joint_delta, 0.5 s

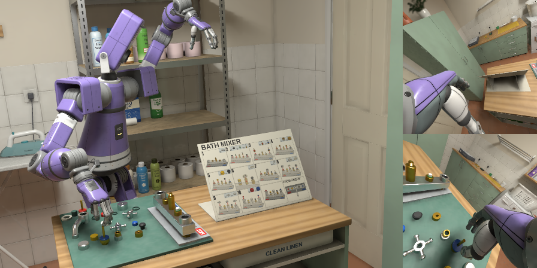R joints 9 44 22 99 43 -73 2, 412 -492 103, 0 0 -100, 98 -21 0, 39, tips 15 20 124, 24 74 125, 6 74 125, -10 40 66. L joints 16 133 35 95 126 -83 28, 348 279 616, 0 0 -100, -100 0 0, 96, tips 15 12 123, 21 -106 124, 4 -106 125, -13 -107 122. Torso joints 525. Base. Camera 1454 -1400 704, -55 80 -24, 83 55 -7

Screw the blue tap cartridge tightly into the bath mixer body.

R499485495500467505531501t500500500i500500500m500500500r500500500 B500500500
